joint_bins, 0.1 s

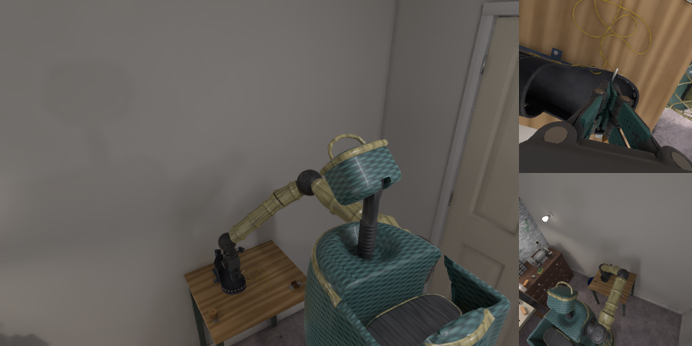R joints 98 -3 50 81 -75 -58 159, 729 172 116, 1 -11 -99, -99 -12 0, 1. Torso joints 791. Camera -470 522 1313, 82 -35 -45, -42 -91 -5

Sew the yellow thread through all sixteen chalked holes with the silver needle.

127 127 127 127 128 129 128 0 128
